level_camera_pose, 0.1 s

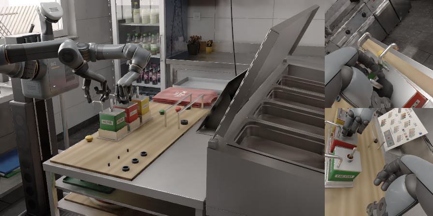R -277 415 1427, -3 100 -1, 88 3 48, 36, tips 17 21 124, 26 73 125, 6 73 125, -13 40 66. L -187 491 1664, -1 100 0, 68 0 73, 23, tips 15 -18 123, 26 -69 125, 6 -45 64, -13 -42 57. Base. Camera 649, -1 31 95, 100 2 0
R431604607497600499588503548036t500500500i500500500m500500500r500500500 L453623666499600500568500573023t500500500i500500500m500500500r500500500 B500500500

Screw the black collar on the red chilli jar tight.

Rt500501500 L453623666499600500540500591025t500500499i501497500
